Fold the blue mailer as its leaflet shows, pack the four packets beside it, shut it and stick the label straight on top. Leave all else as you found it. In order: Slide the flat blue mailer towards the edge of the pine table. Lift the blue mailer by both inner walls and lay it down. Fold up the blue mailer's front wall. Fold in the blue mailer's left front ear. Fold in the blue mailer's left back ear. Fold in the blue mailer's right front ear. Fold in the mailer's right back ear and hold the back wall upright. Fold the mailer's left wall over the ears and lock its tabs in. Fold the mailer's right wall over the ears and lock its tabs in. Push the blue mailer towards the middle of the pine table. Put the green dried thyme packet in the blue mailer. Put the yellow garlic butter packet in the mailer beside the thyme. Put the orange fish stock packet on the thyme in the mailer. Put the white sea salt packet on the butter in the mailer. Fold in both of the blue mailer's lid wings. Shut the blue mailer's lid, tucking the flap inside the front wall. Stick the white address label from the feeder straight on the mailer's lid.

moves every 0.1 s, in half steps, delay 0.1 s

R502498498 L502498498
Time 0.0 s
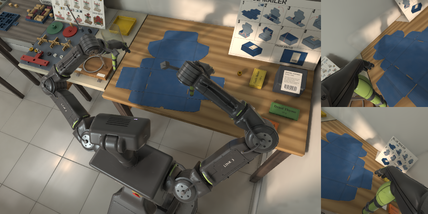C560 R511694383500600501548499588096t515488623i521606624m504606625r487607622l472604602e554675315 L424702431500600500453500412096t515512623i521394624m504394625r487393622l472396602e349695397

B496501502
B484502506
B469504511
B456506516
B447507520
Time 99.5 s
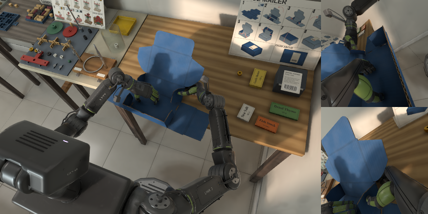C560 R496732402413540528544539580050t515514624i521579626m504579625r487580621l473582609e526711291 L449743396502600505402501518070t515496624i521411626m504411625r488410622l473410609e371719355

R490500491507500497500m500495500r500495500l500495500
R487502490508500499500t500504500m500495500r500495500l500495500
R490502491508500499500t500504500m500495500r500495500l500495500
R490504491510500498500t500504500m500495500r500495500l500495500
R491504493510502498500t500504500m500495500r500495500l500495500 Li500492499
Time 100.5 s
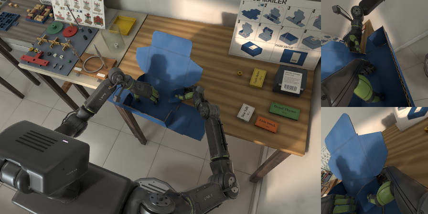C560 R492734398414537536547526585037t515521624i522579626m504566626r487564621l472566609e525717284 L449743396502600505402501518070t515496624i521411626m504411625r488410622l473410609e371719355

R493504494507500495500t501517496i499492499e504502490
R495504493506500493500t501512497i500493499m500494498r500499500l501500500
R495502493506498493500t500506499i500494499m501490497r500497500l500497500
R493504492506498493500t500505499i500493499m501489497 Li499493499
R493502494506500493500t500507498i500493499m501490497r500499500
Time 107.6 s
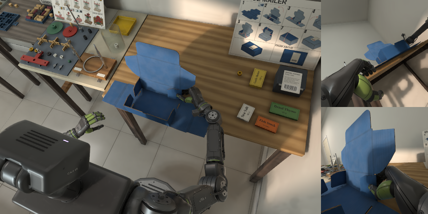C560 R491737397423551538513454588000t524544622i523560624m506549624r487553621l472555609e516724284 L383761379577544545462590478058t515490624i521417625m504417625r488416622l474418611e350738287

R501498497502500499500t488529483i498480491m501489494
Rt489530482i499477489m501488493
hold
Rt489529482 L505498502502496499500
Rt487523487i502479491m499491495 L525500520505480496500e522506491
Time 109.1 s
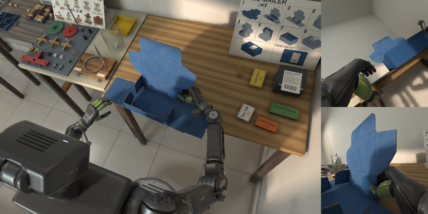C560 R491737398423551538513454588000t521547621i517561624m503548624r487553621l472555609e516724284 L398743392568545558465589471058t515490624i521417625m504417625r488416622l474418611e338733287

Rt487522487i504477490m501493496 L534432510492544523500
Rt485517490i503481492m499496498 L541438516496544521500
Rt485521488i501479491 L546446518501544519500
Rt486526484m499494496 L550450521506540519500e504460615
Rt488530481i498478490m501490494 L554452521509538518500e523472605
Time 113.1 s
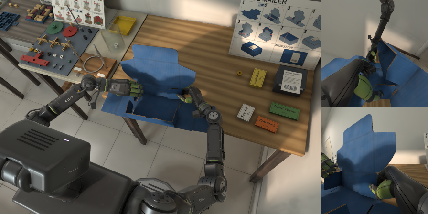C560 R491737397423551539512452587000t523547621i517561624m506551625r487553621l472555609e516725283 L437726398547582534414533539058t515490624i521417625m504417625r488416622l474418611e332706353

Rt486522487i502478490
Rt487527483m499492495
Rt487529481m501489493
Rt487531480i493483492m501487492
Rt487531481
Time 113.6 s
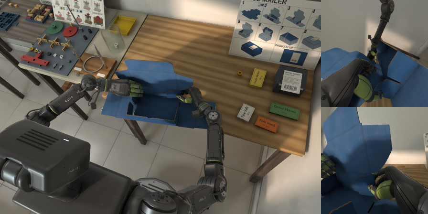C560 R491737397423550539512452587000t525544622i528559624m504550625r487553621l472555609e516725283 L437726398547582534414534539058t515490624i521417625m504417625r488416622l474418611e332706353

Rt485525486i493486494m502487492 L490486502493500492500
Rt484516492i497485494m500492496 L471466508479500474500
Rt485508496i499489496m500496498 L446458505470496463500
Rt486505497i500491497m500496497 L429462495467488462500
Rt487506497i501490497m501494497 L420476479467478468500e439510425
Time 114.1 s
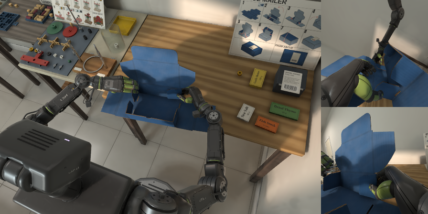C560 R491737397423550539512452587000t522546621i520562624m504550625r487553621l472555609e516725283 L431720399559577523420551532058t515490624i521417625m504417625r488416622l474418611e328707349

R498502496t487508496i500487495m500494496 L413490462468470474500e424496410
L411504452471470482500e419478401
R499502498 L422514447477474486500
R502502499i500488496 L432524444482476488500
L437540435489478489500
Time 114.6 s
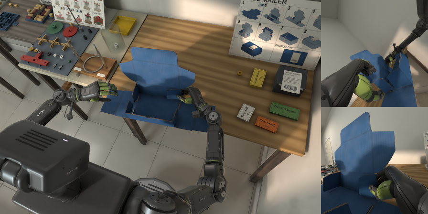C560 R491737397423550539512452587000t522545622i520562624m504550624r487553621l472555609e515725283 L409719389571568520431573497058t515490624i521417625m504417625r488416622l474418611e309705325

L437552426494480491500
L437556420495480493500e509528354
L440558423495480493500e527526355
L446566427498478490500e546526365
L455574438501478487500e564532381
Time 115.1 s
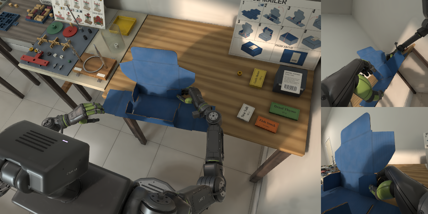C560 R491737397423550539512452587000t522545622i520562625m504550624r487553621l472555609e515725284 L391732371572563529440578479058t515490624i521417625m504417625r488416622l474418611e309710289

L474584459507476484500
L495590476510474481500e591554441
L505592485511472480500e597556463
L506582489510474483500
L506550493506484489500
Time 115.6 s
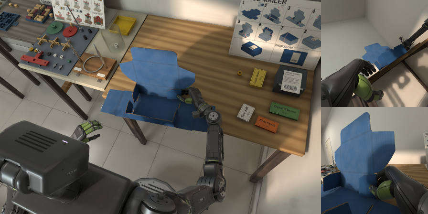C560 R491737397423550539512452587000t522545622i520562625m504550624r487553621l472555609e515725284 L385755362571549550460587472058t515490624i521417625m504417625r488416622l474418611e331722267

hold
hold
hold
hold
hold
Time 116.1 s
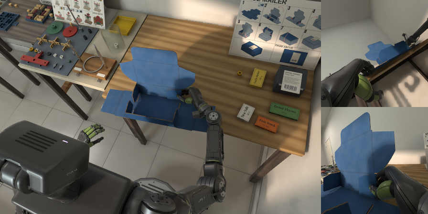C560 R491737397423550539512452587000t522545622i520562625m504550624r487553621l472555609e515725284 L385761362570544557466590472058t515490624i521417625m504417625r488416622l474418611e338726266

L502500499
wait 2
L502498499
R504502498501504497500
R506502498501508497500
R507502497504508498500
R510500498504508498500
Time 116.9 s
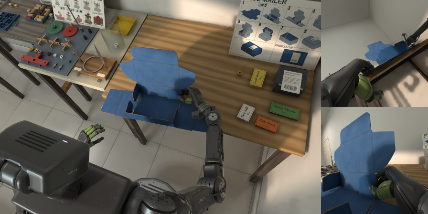C560 R491737397424550541514451586000t522545622i521562625m504550624r487553621l472555609e515725283 L386761362570544557466590472058t515490624i521417625m504417625r488416622l474418611e338726266

R508500499503508497500
R508502499503508497500
R508502499504508498500
R508500499502506499500
hold
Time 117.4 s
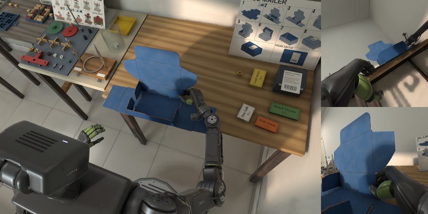C560 R493737397427550547520449584000t521545622i521562625m504550624r487553621l472555609e514727280 L386761362570544557466590472058t515490624i521417625m504417625r488416622l474418611e338726266

R504502498501502497500
hold
hold
L502498506
L513500531504496498500
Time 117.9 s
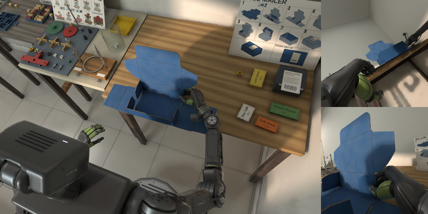C560 R494737397428550549521448583000t521545622i521562625m504550624r487553621l472555609e514727279 L386761362570544557466590472058t515490624i521417625m504417625r488416622l474418611e338726266

L522502558505492496500
Rt488508496m501494497 L525504572505490496500e515530552
L526502574505490496500e512528556
L525502572505490496500
L524502570505490496500
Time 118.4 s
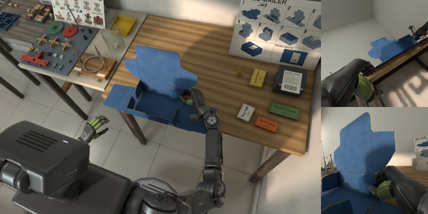C560 R494737397428550549521448583000t521545622i521562625m504551625r487553621l472555609e514727279 L391762377568539563471592474058t515490624i521417625m504417625r488416622l474418611e342732277

L524494564503490497500
L523482557503492497500e514512540
L516462534500498500500e488500522
L510444515496504506500e465488505
L509434505492512507500
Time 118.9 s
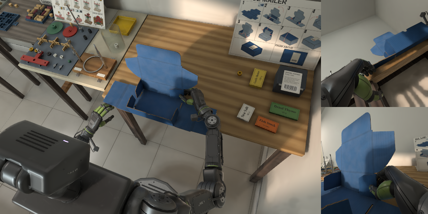C560 R494737397428550549521448583000t521545622i521562625m504550625r487553621l472555609e514727279 L397758393564535568476594474058t515490624i521417625m504417625r488416622l474418611e346737288

L513428505491518510500
L517428506489526515500
L522426506487536521500
Rm500496498 L527430508488542522500
L534434510492544523500
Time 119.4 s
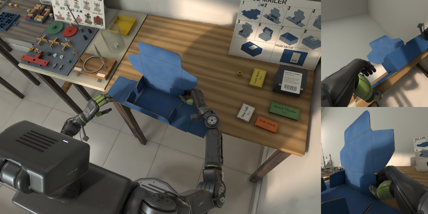C560 R494737397428550549521448583000t521544622i521562625m504550624r487553621l472555609e514727279 L400742394570548553462588472058t515490624i521417625m504417625r488416622l474418611e323725299

L542440513498544520500
L548444517502544521500
L551450520506542519500
L554452521509538516500
L556460520512532513500
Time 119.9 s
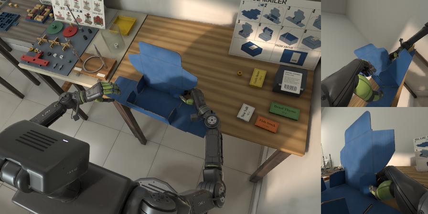C560 R494737397429550549521448583000t521544622i521562625m504550624r487553621l472555609e514727279 L413725397573566519434575493058t515490624i521417625m504417625r488416622l474418611e313705333

L559466517515526511500
L562476514519524510500
L559486513523522508500
R497502497502500499500 L556500510525520509500
R496500495504500498500 L549510504525518507500
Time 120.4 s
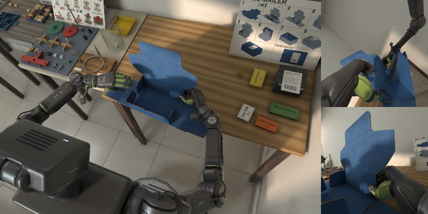C560 R494737397429550549521448583000t521544622i520562625m504550624r487553621l472555609e514727279 L429718402569571511428566522058t515490624i521417625m504417625r488416622l474418611e327704351

R496500495506498498500 L530508501515510505500
R496500495506498498500 L510500498505502502500
L499496498
hold
hold
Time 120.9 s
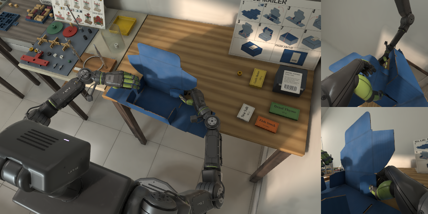C560 R494737397429549551520445581000t521544622i520562625m504550624r487553621l472555609e513728279 L436720403567573514428560535058t515490624i521417625m504417625r488416622l474418611e333704355

hold
Rt487512494i500485494m501494497 L458496487489488494500e463506468
Rt487513494 L414492475476476488500
Ri500484494 L394490468471472486500
Rt487514493m500495497 L398492466472472485500
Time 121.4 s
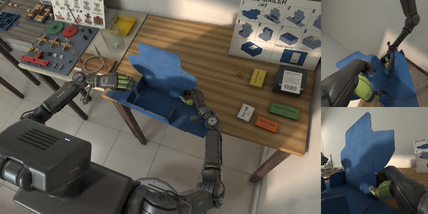C560 R494737397429549551520445581000t521544622i520562625m505550624r487553621l472555609e513728279 L430719401568572514428564527058t515490624i521417625m504417625r488416622l474418611e325704348

R497502497500498500500 L411506463479476485500e423466423
R499502498500496500500 L424522457483478485500e436462427
R499500498498494501500 L435534451490478485500e448470426
R499500498498494501500 L441544446495478483500e462488423
R498500496498494501500 L442552442498480484500e477512412
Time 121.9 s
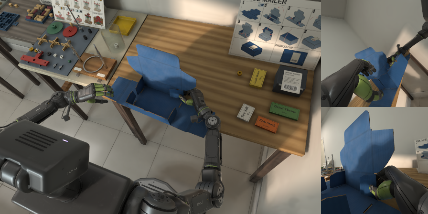C560 R493737396428549550519445581000t521544622i521562625m505550625r487553621l472555609e513728279 L405721391575565516435576496058t515490624i521417625m504417625r488416622l474418611e305695327

R498500496498494501500 L438560437499478481500e490534392
R498502496498492501500 L437566435500476478500e507552380
R498502496498492501500 L450578447505474476500
R498502496498492501500 L470588465510472472500
R498502496498492501500 L491594482514474471500
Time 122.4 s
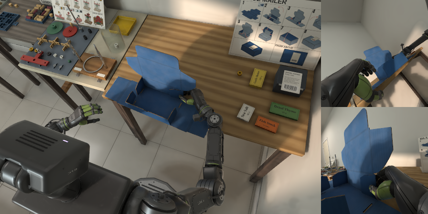C560 R493737396425549544515447584000t521544622i521562625m504550625r487553621l472555609e514727281 L388740376580549534455587482058t515490624i521417625m504417625r488416622l474418611e305706299

R498502496498494501500 L506598493517474472500
R499502498498496501500 L513596499517474472500
L513584499515478474500
L510548498509488485500
L504514500502496495500
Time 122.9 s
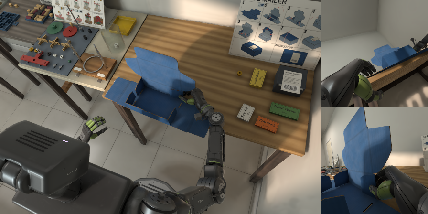C560 R493737396423549541512448585000t521544622i521561625m504550625r487553621l472555609e515726283 L387764375578519559484598489058t515490624i521417625m504417625r488416622l474418611e331731292

L500500500
hold
Rt487513493i500487495
Rt488511495i500488496m500495498
Rt488510495i500489496
Rt488509496m500496498
hold
Rt489509496
R498502496
Rt489508496
hold
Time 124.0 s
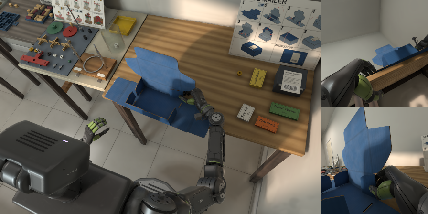C560 R493737396423549541512448585000t521544622i521562625m504550625r487553621l472555609e515726283 L388766375578517560487599490058t515490624i521417625m504417625r488416622l474418611e334732293

hold
R498500496
R498498496
R498496496
hold
hold
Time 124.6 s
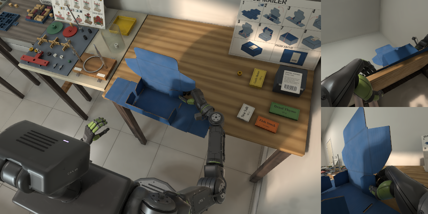C560 R493737396423549540512449585000t520543623i521561624m504550625r487553621l472555609e515726283 L388766375578517560487599489058t515490624i521417625m504417625r488416622l474418611e334732293

R499496498
hold
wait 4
R501496497
hold
hold
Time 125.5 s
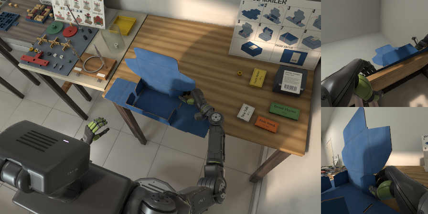C560 R493737396423549540512449585000t520543623i521561624m504550625r487553621l472555609e515726283 L388766375578517560487599489058t515490624i521417625m504417625r488416622l474418611e334732293

hold
L497464493t500489500i500511500m500511500r500511500l499503498
L495430489t500495500i500503500m500501500r500506500
L494418485t500496500i500503500m500503500r500503500l499496498
R499498498 L496420491499500503500t500496500i500504500m500505500r500504500l499500499
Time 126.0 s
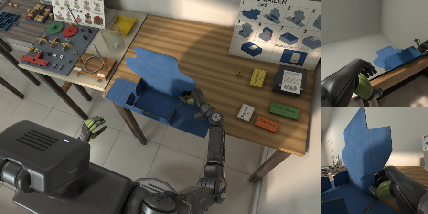C560 R493737396423549540512449585000t520543623i521561624m504550624r487553621l472555609e515726283 L388759374578517560486598489045t515484624i521424625m504423625r488423622l473421610e329729289

L515428526489496511500t500496500i500505500m500505500l499504500
L536436563480494521500t500496500i500505500m500505500l500505500
L546442581476492527500t500497500i500501500m500501500l500505500
L547446584476492527500t501490498i500505499m500503499
L548452586478492526500t500498500i500501500m500501500
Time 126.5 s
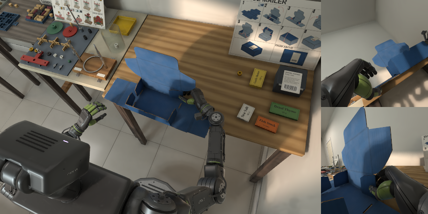C560 R493737396423549540512449585000t520543623i521561624m504550624r487553621l472555609e515726283 L395740386571539559471592474037t515479624i521427625m504427625r488427622l473424609e319722289

L549460588478492524500t500492498i500505499m500503499
L550468592478494524500t499504501i500498501m500500501
L553476593479494524500
L551484594481492523500
L549490593482492520500
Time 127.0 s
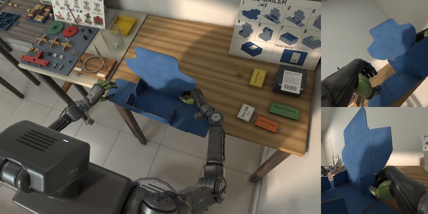C560 R493737396423549540512449585000t520543623i521561624m504550624r487553621l472555609e515726283 L408732411556565552455576454034t515477624i521428626m504428626r488427622l473425609e315715319

L547496593484494519500e540458620
L546498591486496519500e551458609
L542498578487496516500
L534498562490496513500
L528498553493496509500
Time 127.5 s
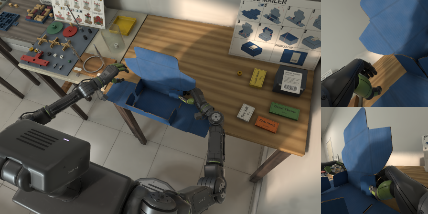C560 R493737396423549540512449585000t520543623i521561624m504550624r487553621l472555609e515725283 L420733433542580544446561442035t515478624i521428626m504428626r488427622l473425609e325704349

L525500546494498507500
L515512526498500505500
L505526507
L498536496
L498534496500498500500
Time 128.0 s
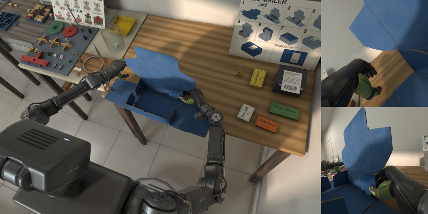C560 R493737396423549540512449585000t520543623i521561624m504550624r487553621l472555609e515725282 L424737441538583541444556439035t515478624i521428626m504428626r488427622l473425609e334701358

L501520497
L499508498
hold
Lt500504501
Lt500505501
R500498500498498501500 L495502489
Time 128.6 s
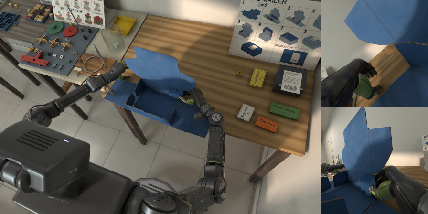C560 R493737396423549540512449585000t520543623i521561624m504550624r487553621l472555609e515725283 L424741441538583541444556439032t515475624i521428626m504428626r488427622l473425609e335703357

R501498502 L491504478t500506501
R503496501496500502500 L486504471500494500500
L485502467500490500500t501508501
R501496497496500502500 L484502466500490500500t501509501
R500498500496500502500 L485502469500488500500t501510501
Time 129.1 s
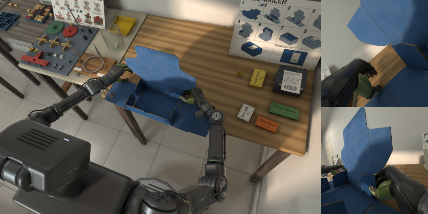C560 R493737396422549539512451586000t520543623i521561624m504550624r487553621l472555609e516725283 L422741437537583542446556437032t515475624i521428626m504428626r488427622l473425609e332708352

R501500502496500502500 L488496477500490500500
R501500502496500502500 L492486481501492502500t500510501
L497470493
L500456500t499504500
L485462480503506497500t499496500
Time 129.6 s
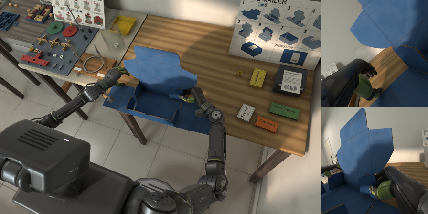C560 R493737397421550537513455588000t520543623i521561624m504550625r487553621l472555609e516724284 L418738431532583546451556433042t516485625i521428626m504428626r488427622l473425609e330712346

L470480447505512491500t500494500
L457494427509518490500
L453502417511520489500
L452508414508520488500t500498500
L454510413508520488500
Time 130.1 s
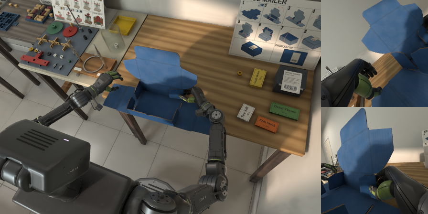C560 R493737397421550537513455588000t520543623i521561624m504550625r487553621l472555609e517724284 L411733418543578546448563442037t515480625i521428626m504428626r488427622l473425609e316707336

L454510413511520489500
L452510414511522489500
L452510414508522488500
L453510416510520487500
L455518417512516487500
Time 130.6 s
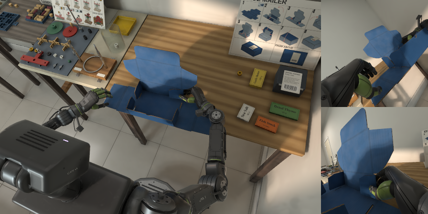C560 R493737397421550537513455588000t520543623i521561624m504550625r487553621l472555609e516724284 L398736395559568542445573459036t515479625i521428626m504428626r488427622l473425609e304702315

L457530420514510481500e505520416
L467554434521500472500
L482576451524488464500
L497586471526484463500
L506586489525484466500
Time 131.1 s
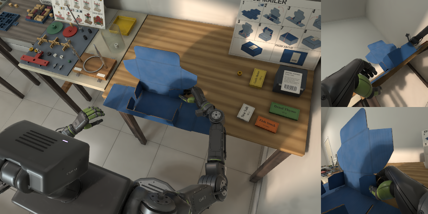C560 R493737397421550537513455588000t520543623i521561624m504550625r487553621l472555609e516724284 L389747377573546550462589474036t515479625i521428626m504428626r488427622l473425609e310712292

L513586499524486469500
L515580505521486472500
L512550504514492481500
hold
hold
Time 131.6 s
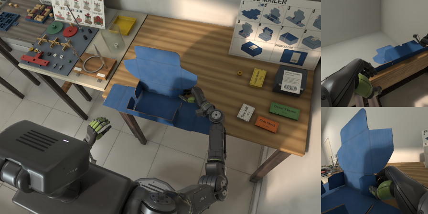C560 R494737397421550537513455588000t520543623i521561624m504550625r487553621l472555609e516724284 L391766377574514565490599491036t515479625i521428626m504428626r488427622l473425609e336733295

L499500498
L499500498
hold
hold
R501498497 L506498521t500509500i500491500m500491500r500491500l500491500
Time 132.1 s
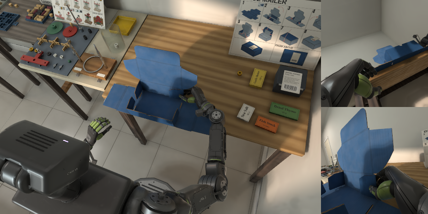C560 R494737397421550537513455588000t520543623i521561624m504550625r487553621l472555609e516724284 L391766377575514565490599491036t515479625i521428626m504428626r488427622l473425609e336733295

R501500497 L516498543502500499500t500511500i500489500m500489500r500489500l500489500
R499504498 L520500554t500510499
R499504498 L520500554501500497500
L519498553
L518496549502500499500
